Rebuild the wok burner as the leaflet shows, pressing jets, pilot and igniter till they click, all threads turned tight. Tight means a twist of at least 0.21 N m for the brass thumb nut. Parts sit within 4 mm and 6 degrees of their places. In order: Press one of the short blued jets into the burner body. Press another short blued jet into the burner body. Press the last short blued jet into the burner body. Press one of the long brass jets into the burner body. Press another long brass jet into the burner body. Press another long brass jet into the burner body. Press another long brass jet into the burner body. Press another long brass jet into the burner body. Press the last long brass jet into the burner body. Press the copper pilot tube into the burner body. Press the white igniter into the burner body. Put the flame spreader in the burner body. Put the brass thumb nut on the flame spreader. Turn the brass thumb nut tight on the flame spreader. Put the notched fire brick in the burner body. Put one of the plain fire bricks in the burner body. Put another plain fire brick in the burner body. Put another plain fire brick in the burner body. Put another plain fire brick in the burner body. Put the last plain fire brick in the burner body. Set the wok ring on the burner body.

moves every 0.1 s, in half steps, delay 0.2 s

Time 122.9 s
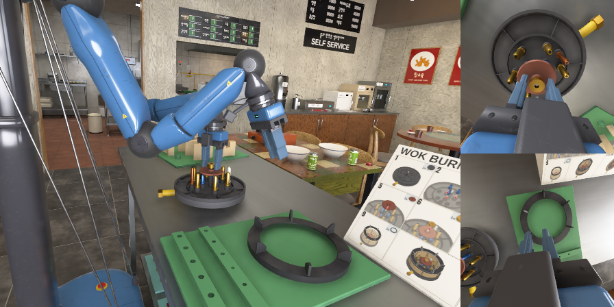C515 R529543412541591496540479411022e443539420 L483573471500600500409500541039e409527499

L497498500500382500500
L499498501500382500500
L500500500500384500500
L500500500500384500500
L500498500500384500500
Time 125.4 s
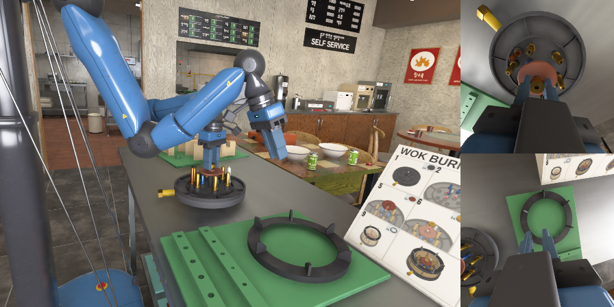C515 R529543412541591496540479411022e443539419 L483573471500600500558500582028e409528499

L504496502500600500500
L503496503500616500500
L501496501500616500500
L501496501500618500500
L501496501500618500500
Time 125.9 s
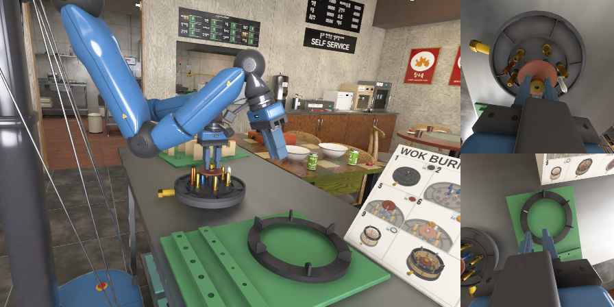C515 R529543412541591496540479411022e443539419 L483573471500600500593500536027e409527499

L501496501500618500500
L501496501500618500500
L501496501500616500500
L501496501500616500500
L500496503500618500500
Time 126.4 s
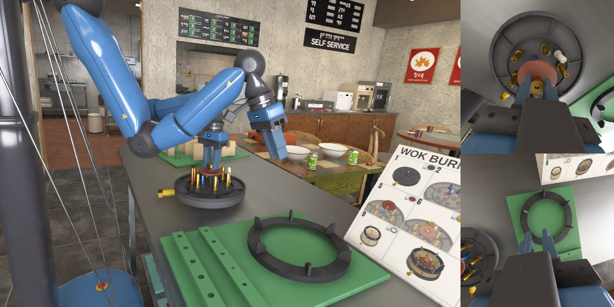C515 R529543412540591496540479411022e443539420 L483573471500600500574500432027e410527499

L500496503500618500500
L500496503500618500500
L500496503500618500500
L500496503500616500500
L500496503500616500500
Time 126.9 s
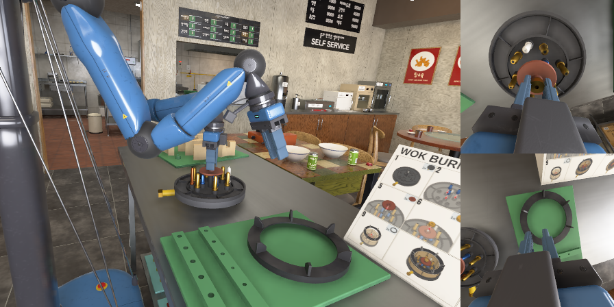C515 R529543412540591496540479411022e443539419 L483573471500600500473500404027e410527498

L500496503500618500500
L501496504500618500500
L501496504500616500500
L501496504500616500500
L501496504500618500500
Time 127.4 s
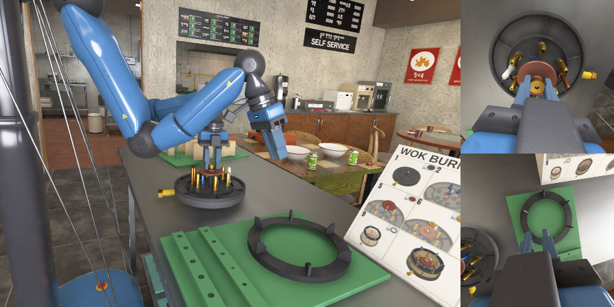C515 R529543412540591496540479411022e443539419 L483573470500600500400500492027e410527498

L501496504500618500500
L501496504500616500500
L503496503500618500500
L503498503500618500500
L503498503499610499512
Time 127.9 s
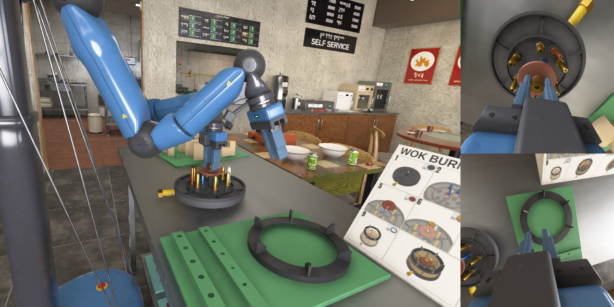C515 R529543412540591496540479411022e443539419 L483573470499600500439500579027e410527498

L503496503499570499500
L503496503501518499500
L501498501500458500500
L499502501500408500500
L499500501500386500500
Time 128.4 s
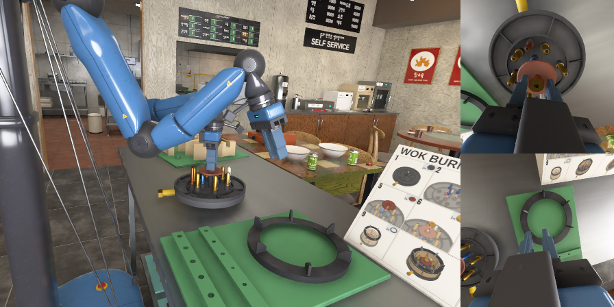C515 R529543412540591496541479411022e443539420 L484573471500600501508499600039e410527498

L499500499500384500500
L499500499500384500500
L500500500500382500500
L500498500500382500500
L500498500500382500500
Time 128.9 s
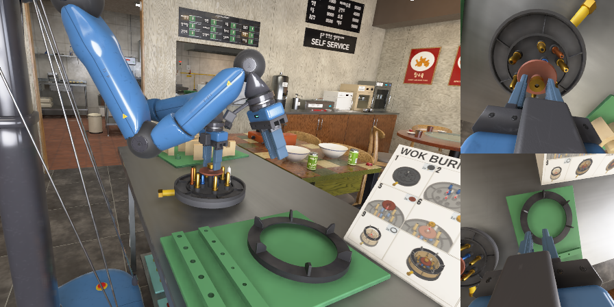C515 R529543412540591496540479411022e443539420 L484573471500600500415500552039e410527499

L499500499500384500500
L497500500500384500500
L499500501500384500500
L500498500500382500500
L500498500500382500500
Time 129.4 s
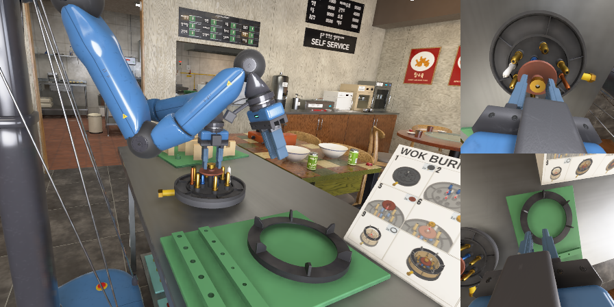C515 R529543412540591496540479411022e443539419 L483573471500600500410500456039e410527499

L500500500500384500500
L500500500500384500500
L500498500500384500500
L500498500500382500500
L500500500500382500500
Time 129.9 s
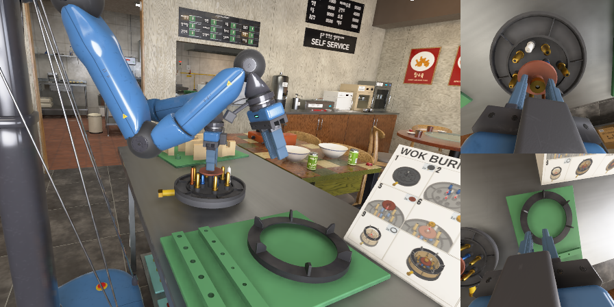C515 R529543412540591496540479411022e443539419 L484573471500600500499500400039e410527498

L500500500500382500500
L499500501500384500500
L499500501500384500500
L500500500499382499500
L500498500499382499500
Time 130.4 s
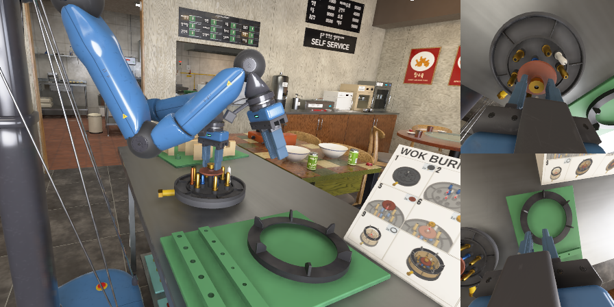C515 R529543412540591496540479411022e443539419 L484573471500600500589500455039e410527498

L499498499500384500485
L499500499500384500500
L500500500500392500500
L500500500500432500500
L503498503500476500500
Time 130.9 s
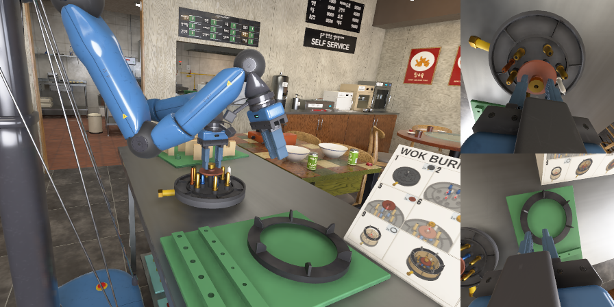C515 R529543412540591496540479411022e443539419 L484573471500600500580500560031e410527498

hold
hold
hold
hold
L503500503501550499500
L503500503501598499500
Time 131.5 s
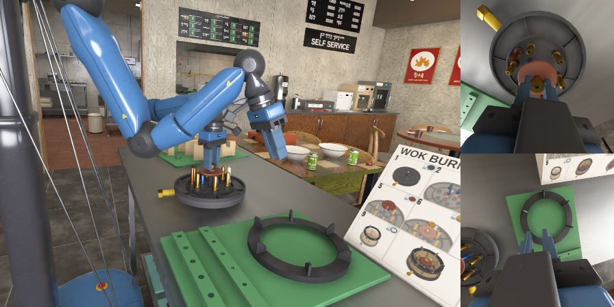C515 R529543412541591496540479411022e443539419 L483573471500600500558500581027e409527499

L503500503501616499500
L503500503501618499500
L503500503501620499500
L503500503500620500500
L501500501500618500500
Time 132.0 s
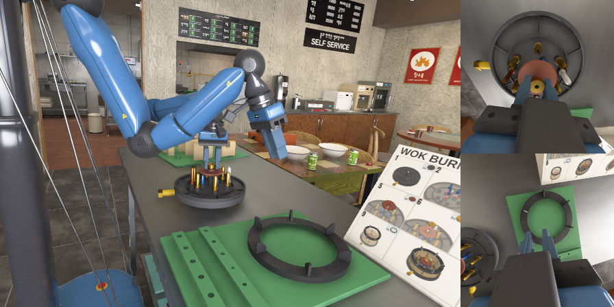C515 R529543412541591496540479411022e443539419 L483573471500600500600500505027e409527498

L501500501500618500500
L501500501500620500500
L501500501501618499500
L501500501501618499500
L500500503500618500500
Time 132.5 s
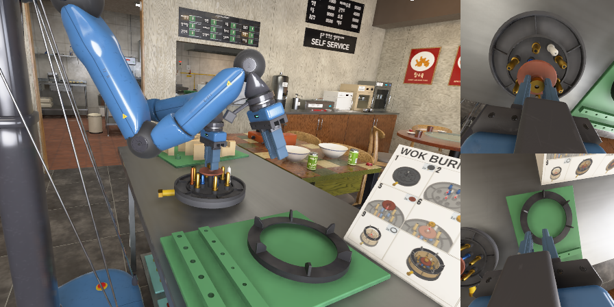C515 R529543412541591496540479411022e443539420 L483573471500600500548500412027e410527498

L500500503500616500500
L501500504500616500500
L501500504501618499500
L501500504501618499500
L501500504503616500500
